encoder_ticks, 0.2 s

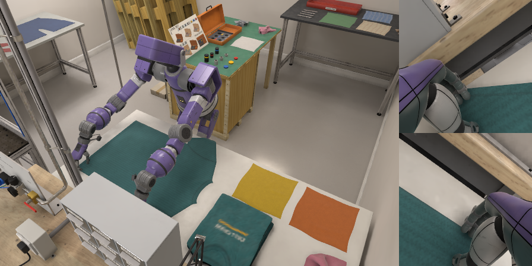R joints 67 29 -29 77 28 -66 19, 649 -242 816, 0 0 -100, 100 0 0, 37, tips 15 21 124, 21 73 125, 4 73 125, -12 74 122. L joints 93 10 -29 21 30 -46 0, 749 233 816, 1 0 -100, -100 0 -1, 38, tips 15 -20 124, 21 -73 125, 4 -73 125, -12 -74 122. Torso joints 412. Base. Camera 1227 947 2067, -61 -42 -67, -55 83 -2
2808,2373,1718,2920,2372,1293,2268,37,15,21,124,21,73,125,4,73,125,-12,74,122,3104,2165,1722,2286,2393,1524,2049,38,15,-20,124,21,-73,125,4,-73,125,-12,-74,122,412,0,0,2048

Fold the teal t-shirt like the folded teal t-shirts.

2806,2372,1717,2917,2371,1296,2267,33,15,25,124,21,70,125,4,71,125,-12,70,122,3110,2160,1722,2266,2395,1533,2041,32,15,-25,124,21,-70,125,4,-72,125,-12,-70,122,412,0,0,2048
